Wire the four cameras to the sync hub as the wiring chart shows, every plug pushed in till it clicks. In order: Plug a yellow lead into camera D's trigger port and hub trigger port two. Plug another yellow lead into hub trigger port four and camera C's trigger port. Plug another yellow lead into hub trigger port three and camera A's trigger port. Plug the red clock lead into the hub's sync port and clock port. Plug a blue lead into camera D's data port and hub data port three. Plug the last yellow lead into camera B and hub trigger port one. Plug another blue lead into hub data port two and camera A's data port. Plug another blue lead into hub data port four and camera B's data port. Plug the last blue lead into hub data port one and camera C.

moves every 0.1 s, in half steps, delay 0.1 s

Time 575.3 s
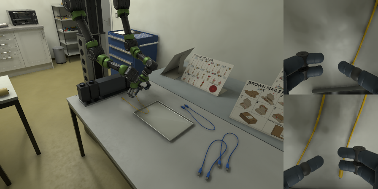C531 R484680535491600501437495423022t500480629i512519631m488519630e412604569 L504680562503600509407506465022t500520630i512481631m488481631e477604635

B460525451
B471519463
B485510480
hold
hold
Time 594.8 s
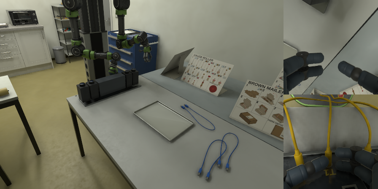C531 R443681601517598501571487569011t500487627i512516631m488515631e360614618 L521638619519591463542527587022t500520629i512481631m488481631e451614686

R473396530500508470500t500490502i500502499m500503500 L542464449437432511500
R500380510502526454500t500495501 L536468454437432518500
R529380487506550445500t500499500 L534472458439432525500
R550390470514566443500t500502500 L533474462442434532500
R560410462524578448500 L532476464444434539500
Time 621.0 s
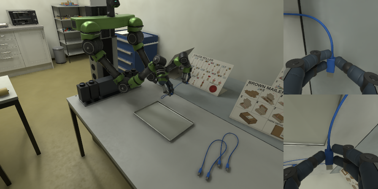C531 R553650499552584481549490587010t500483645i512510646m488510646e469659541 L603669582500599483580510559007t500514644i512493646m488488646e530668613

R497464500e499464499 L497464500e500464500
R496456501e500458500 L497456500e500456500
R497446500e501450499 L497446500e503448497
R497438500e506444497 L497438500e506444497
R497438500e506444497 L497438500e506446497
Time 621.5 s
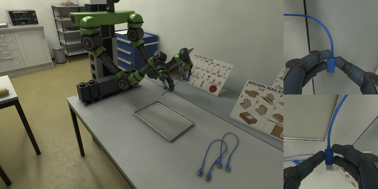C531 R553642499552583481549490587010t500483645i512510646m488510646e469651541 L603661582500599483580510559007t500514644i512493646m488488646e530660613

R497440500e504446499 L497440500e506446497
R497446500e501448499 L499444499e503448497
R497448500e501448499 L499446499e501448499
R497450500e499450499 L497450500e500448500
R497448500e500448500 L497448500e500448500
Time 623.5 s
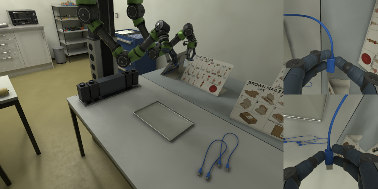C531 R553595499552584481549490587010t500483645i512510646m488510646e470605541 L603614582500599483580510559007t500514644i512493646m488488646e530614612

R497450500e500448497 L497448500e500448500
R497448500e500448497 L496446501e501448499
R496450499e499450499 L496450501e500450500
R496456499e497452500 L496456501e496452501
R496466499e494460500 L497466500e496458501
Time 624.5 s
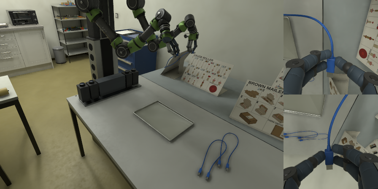C531 R553581499552584481549489587010t500483645i512510646m488510646e469589541 L603600582500599483580510559007t500514644i512493646m488488646e529598613

hold
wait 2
B498500499
Ri500492497m500494498 B491501496
B481503492
B471505487
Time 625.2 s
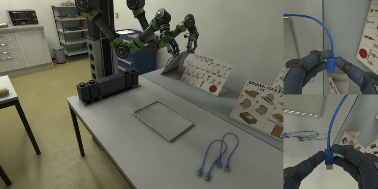C531 R552581498551584481549489586010t500483645i512510646m488510646e468589542 L603600582500599483580510559007t500514644i512493646m488488646e529598613

B462506482
B453507478
B446509474
B440510471
B436511469
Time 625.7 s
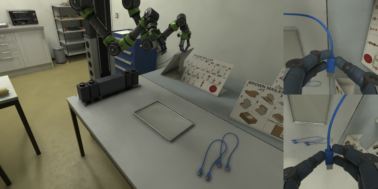C531 R530581509550583477555489583010t500483645i512510646m488510646e450589558 L587600588499599483584510553007t500514644i512493646m488488646e516598625

B433511469
B432512468
B432512468
B434511468
B438510470
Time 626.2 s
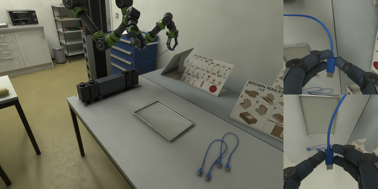C531 R497581528547583472564489576010t500483645i512510646m488510646e424589585 L563600600497599483590510543007t500514644i512493646m488488646e497598644

B443509473
B449508476
B457507480
B466506484
B476504488
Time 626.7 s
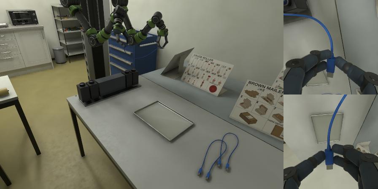C531 R472581546544583467571489569010t500483645i512510646m488510646e404589610 L544600612496599484594510534007t500514644i512493646m488488646e482598662

B486502493
hold
hold
hold
hold
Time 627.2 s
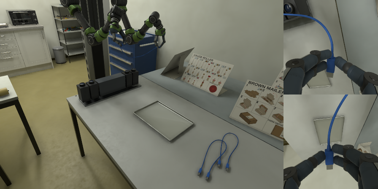C531 R466581550543583466573489568010t500483645i512510646m488510646e400589616 L540600614495599484594510532007t500514644i512493646m488488646e479597666

hold
hold
hold
hold
hold
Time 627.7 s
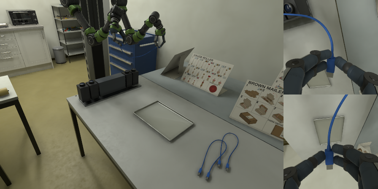C531 R466581551543583466573490568010t500483645i512510646m488510646e400589617 L540600615495599484594510532007t500514644i512493646m488488646e479598666

hold
hold
hold
hold
R485500519497500496500 L484502521500498496500
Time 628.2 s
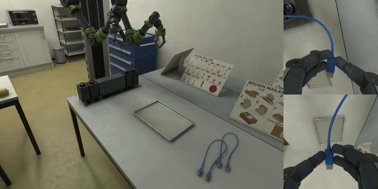C531 R466581551543583466573489568010t500483645i512510646m488510646e400589617 L540600615495599484594510532007t500514644i512493646m488488646e479598666

R475504539494498494500 L470508543502496492500
R457508563491498491500 L450514568505494487500
R446508580488496489500 L433516587506494485500
R432514593489496487500 L417522603509494484500
R424520600491494486500t500512495i500490496m500491496 L407528614514496487500
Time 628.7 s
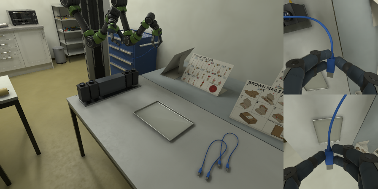C531 R461582559548580463572489569010t500483645i512510646m488510646e393596624 L533602624502599486594503535007t500514644i512493646m488488646e471603674

R418528601495494488500t500513495i500489496m500490496 L401536617521500491500
R416536600499494490500t500515493i500488495m500489495 L399540616527502496500
R417552596503494495500t500515494 L401550612531504501500
R418568592509492500500 L405558605536504506500
R426592583518494505500t500514494 L409568589532502508500
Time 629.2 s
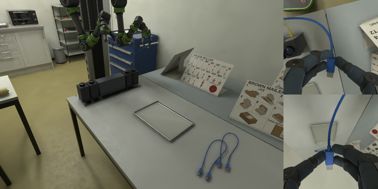C531 R444589582556574462567486573009t500484644i512510646m488510646e370608639 L513610650509600500593492535007t500514644i512493646m488488646e450611696

R436612572525496509500 L415574570522500510500
R450630559531498514500t500509497i500491497m500493498 L423574542509496509500
R464640551534500516500 L431570519496490507500
R475646541536502522500t500511496i500490496m500491497 L436566500487486507500
R486650535537502524500t500513494i500489495m500490495 L443562488482484508500
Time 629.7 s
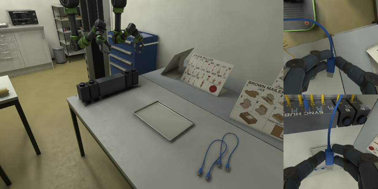C531 R431614597551583478567478571010t500484644i512511646m488510646e347611650 L494626664503599514593492535007t500514644i512493646m488488646e436609717

R495652531536500531500t500515494i500487495m500489495 L445560480479482514500
R500652530534496534500 L451558473478482515500
R498642529528490536500t500514494 L453554470479484518500
R496630528522484535500 L456550467483486518500
R498612517515486531500 L462544470486488517500
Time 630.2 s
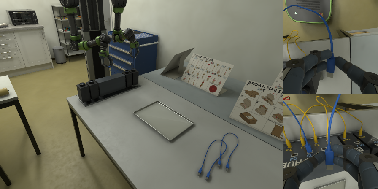C531 R429648605531595501571476566009t500484644i512510646m488510646e348611649 L482640659493600499588506547007t500514644i512493646m488488646e434607726

R504594502512492525500 L467538473489490517500
R512570486508500515500 L475528480491494513500
R519548478506506510500 L483520486494496511500
R515524481 L490510493497498505500
L495504497
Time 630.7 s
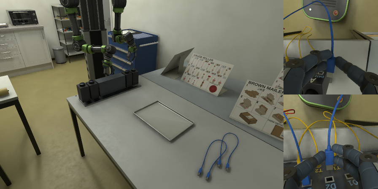C531 R430668605514598512572482567009t500484644i512510646m488510646e356611646 L475648653483598491583520551007t500514644i512493646m488488646e434607726

Rt500512495i500489495m500491496
R499498502t500509497i500491496m500493497
hold
hold
hold
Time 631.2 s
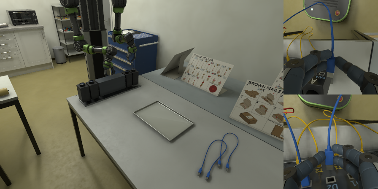C531 R431669604513598512573482566010t500483645i512510646m488510646e358610645 L475648653482598490583521552007t500514644i512493646m488488646e434607726

R500500500 L500500500
R502500501 L500500500
hold
hold
hold
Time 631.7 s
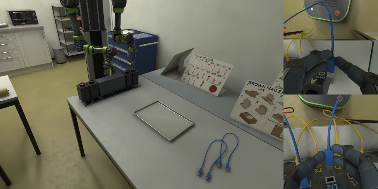C531 R432669604513598512573482566010t500483645i512510646m488510646e359610644 L475648652482598490583521552007t500514644i512493646m488488646e434607725

R504498493
R511498483497498501500
R517498477496496503500
R519498478496496503500
R514498483
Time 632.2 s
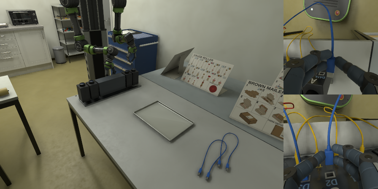C531 R434669601512599511572484567010t500483645i512510646m488510646e361610643 L475648652482598490583521552007t500514644i512493646m488488646e434607725

R508498489
R504498493
R506498494
R506498494
R506500494
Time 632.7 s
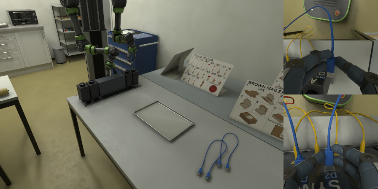C531 R436669598511599511572484568010t500483645i512510646m488510646e364609642 L475648653482598490583521552007t500514644i512493646m488488646e434607725

hold
R501498498498500499500t500512496i500490496m500492497
Rt500513495i500488495m500491497
Rt500515494i500487494m500490496
hold
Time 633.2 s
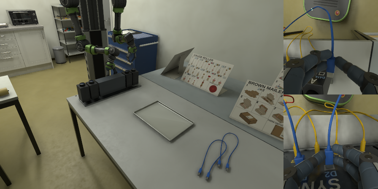C531 R436669598511599510572485568009t500483645i512510646m488510646e365609641 L475648653482598490583521552007t500514644i512493646m488488646e434607725

R501500498
R503500495
R506498492
R507498490
R508498489
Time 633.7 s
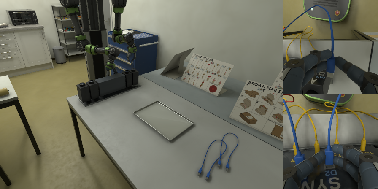C531 R437669597511599510572485568009t500484645i512510646m488510646e365609641 L475648653482598490583521552007t500514644i512493646m488488646e434607725

R511498488
R512498486
hold
hold
hold
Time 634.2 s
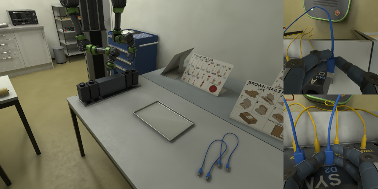C531 R438669596511599511572485568009t500484644i512510646m488510646e367609640 L475648653482598490583521552007t500514644i512493646m488488646e434607725

R502498496500500500500t500511496i500490496m500492497
R499498502t500504499i500496499m500497499 L499500497
Rt500499500i500501500m500501500 L494506490501498498500
R499496502t500498500i500502500m500502500 L488516480499496497500
R495484504t500497500i500503500m500503500 L480530465500492496500
R490468510 L477544449498488495500
R480448525497498496500 L478556440501486494500
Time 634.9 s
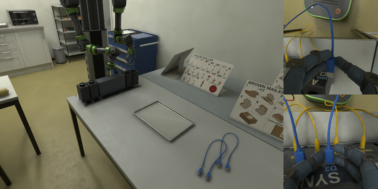C531 R438668596511599511572485568015t500481645i512513647m488512646e367609640 L473652648484598490582519554007t500514644i512493646m488488646e436608725

R468438538495498493500t500501500i500504500m500505500 L482564436501486494500
R452448547494508486500i500504500 L489562444502490496500
R441470546493522480500 L499556456
R443498538492536477500i500502500 L505546469
R452518526491546479500 L509536480
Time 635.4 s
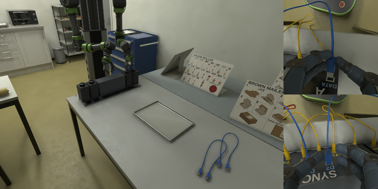C531 R429658604521598505575481563019t500481645i512517647m488517646e355611646 L471665636488599490578516561007t500514644i512493646m488488646e442610715

R464526517491544479500 L508522489
R472524510492536482500
R483514507493522487500
hold
hold
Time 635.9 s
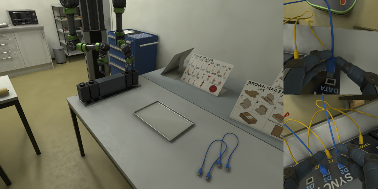C531 R423662607533594492586473543019t500481645i512518647m488518646e341611652 L472669633487599489578516561007t500514644i512493646m488488646e443610712

hold
L504498497502500501500
L511496492505498503500
L513496489
L510498490
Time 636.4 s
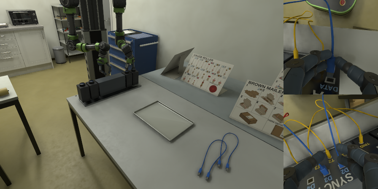C531 R423662607533594491586473543019t500481645i512518647m488518646e340611652 L473669633487599491577516561007t500514644i512493646m488488646e443611711

L506500492
L506498494
L506498494
L505498496
hold
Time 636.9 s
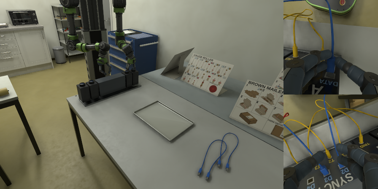C531 R423662607533594491586473543019t500481645i512518647m488518646e340611652 L475669631486599492577516562007t500514644i512493646m488488646e444611707

L502498496
hold
hold
hold
L505498496
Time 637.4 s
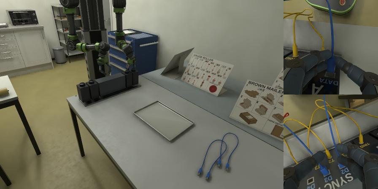C531 R423662607533594491586473543019t500481645i512518647m488518646e340611652 L475669630486599492577516562007t500514644i512493646m488488646e444611707

L506498492
L507498490
L508498489
L511498488
L512498486
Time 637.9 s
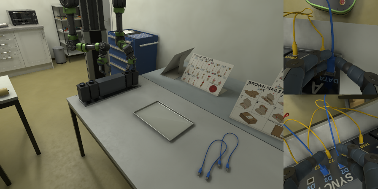C531 R423662607533594491586473543019t500481645i512518647m488518646e340611652 L476669630486599492577516562007t500514644i512493646m488488646e444611705

hold
hold
hold
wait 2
R500484491499510497500t500499500i500501500m500501500 L502498496500500500500t500486494i500511495m500511496
R500468479498520495500 L500498500t500492497i500504497m500505498
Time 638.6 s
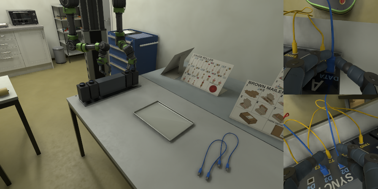C531 R423662607533594491586473543019t500481645i512518647m488518646e340611652 L477669629486599492577516562007t500514644i512493646m488488646e445611704

R503446456494532486500 Lt500501500i500494500m500498500
R506434435490542476500 L499496502t500505502i500489501m500494501
R507418411487554466500 L495480504i500489501
R508408397486564458500 L489460512498502499500t500505501i500490500m500496500
R510402389487574452500 L478438529493506496500t500502500i500497500m500498500
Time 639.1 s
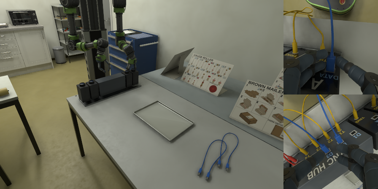C531 R424651596541588478590463522021t500480645i512519647m488519646e342611652 L477668629486599492577516562017t500518645i512484647m488483647e445611704

R510400389490578447500 L477422542488510493500i500499500
R509404394495580445500 L513412534480502491500
R508408400501580444500 L558410515474486488500
R508416405508580443500 L590420496462462486500
R509422407512580443500 L603432485450440482500
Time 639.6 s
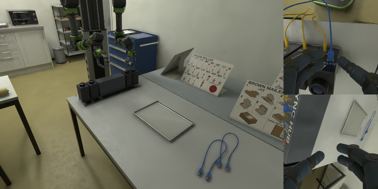C531 R426629571549568445568431476021t500480645i512519647m488519646e349611648 L478652634491598482579519559022t500520646i512481647m488482647e441610714

R509424412518578441500 L606440480443428483500
R509424416522578442500 L608442476440424481500
R508424418528576444500 L611440476439424483500
R509428421530572448500 L608444476442428485500
R505448444522550464500 L577458483457450491500
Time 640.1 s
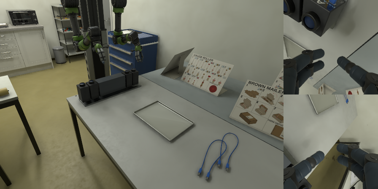C531 R429612551537558427507420440021t500480645i512519647m488519646e360610636 L503638629521582446545540579022t500520646i512481647m488482647e437610714

L539480491478474495500
hold
L498496504
hold
hold
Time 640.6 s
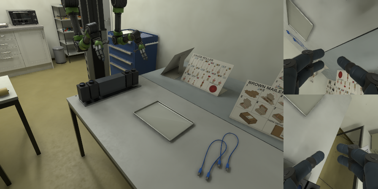C531 R429606543530560426481427434021t500480645i512519647m488519646e364608629 L513632626537570439529554579022t500520646i512481647m488482647e437610712

hold
Lt500503501i500498501m500497501
Lt500516504i500485504m500484504
Lt500531504i500465504m500469504
Lt500543501i500457501m500454500
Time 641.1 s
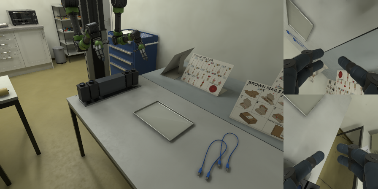C531 R429606543530560426481427434021t500480645i512519647m488519646e364608629 L513632626537570439529554579030t500524647i512477648m488478648e437610712

Lt500539497i500460496m500463497
Lt500526495i500475495m500473495
Lt500513496
Lm500493498
hold
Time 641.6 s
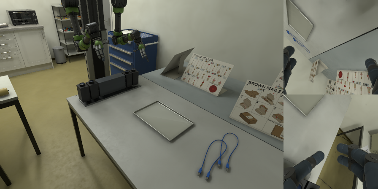C531 R429606543530560426481427434021t500480645i512519647m488519646e364608629 L513632626537570439530554579126t500573646i512428647m488429647e437610712

R501482482508514489500 L521488495488486498500
R505452448521538473500 L560470485466462495500
R508422413532560461500 L598452473445442493500
R511404390541572458500 L620440467436432493500
R512396381541574465500 L628436464430430494500
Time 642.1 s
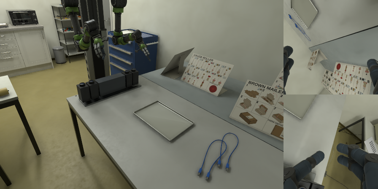C531 R430599536524564427460438433021t500480645i512519647m488519646e369604621 L522628624550558436517566573126t500575645i512427647m488426646e439610710

R513392380541572474500 L630432465428430498500
R513390380543570484500 L630432465425432500500
R513390380542570493500 L632430466424434502500
R512398389543562505500 L628432464425438505500
R511418408542548516500 L620436467430444508500
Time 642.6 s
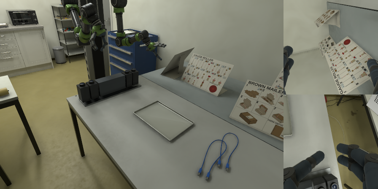C531 R433577509500583444418468453021t500480645i512519647m488519646e384580589 L552613616583525449489595529126t500575645i512427647m488426646e450611697

R509438428541536520500 L613440468432450509500
R507460454539524521500 L617436468430450512500
R505478473536514522500 L625432465423448516500
R499490493531506519500 L632426462422448519500
R496492503524502515500 L634426461420448523500
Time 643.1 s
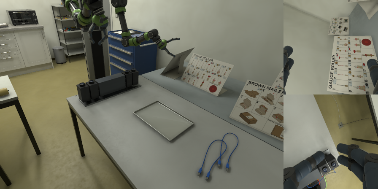C531 R435564494475594476411468467021t500480645i512519647m488519646e393542570 L579599609597512478481593469126t500575645i512427647m488426646e468606681

R494494508514500508500 L635424459420450527500
L634422461420450530500
L632422462421452533500
R495498504500500500500 L625424465426456535500
L614432470435460536500
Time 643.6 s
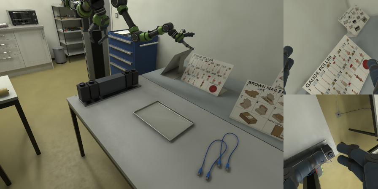C531 R434563494469594487413466464021t500480645i512519647m488519646e395529568 L610583600596528506490554416126t500575645i512427647m488426646e494588663

L600438474446464537500
L578452478461472534500
L556460485473480529500
L527476492486488517500
L510486499
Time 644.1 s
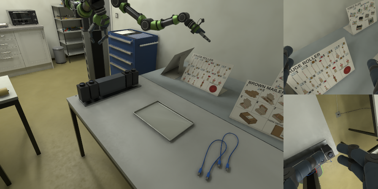C531 R434563494469594487413466464021t500480645i512519647m488519646e395529568 L631572595582555515506518402126t500575645i512427647m488426646e515558653

hold
hold
hold
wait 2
L493496501
R492498507 L492494502
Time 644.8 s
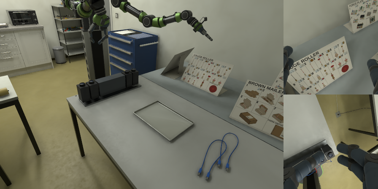C531 R434563494469594487413466464021t500480645i512519647m488519646e395529568 L633571594580558515508515401126t500575645i512427647m488426646e517554652

hold
L494496503
hold
hold
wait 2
B504500498
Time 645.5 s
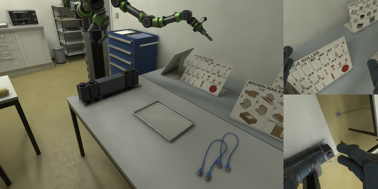C531 R434563494469594487413466464021t500480645i512519647m488519646e395530568 L633571595580558515508515401126t500575645i512427647m488426646e517554652

B509501496
B515501494
B521501492
B527501489
R496502498 B531502487
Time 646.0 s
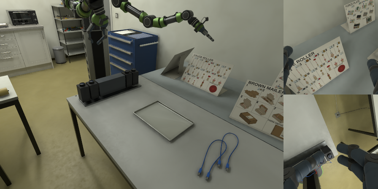C531 R433563491469594487413466465021t500480645i512519647m488519646e396530563 L633571588580558514506515401126t500575645i512427647m488426646e519554645

B535502485
B539502484
B543502482
B546502481
B547502480
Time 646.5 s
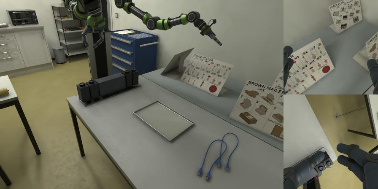C531 R432563470468594489411466470021t500480645i512519647m488519646e398530546 L637571555581558509500515401126t500575645i512427647m488426646e526554621

B548502480
B549502480
B549502480
B548502480
B546502481
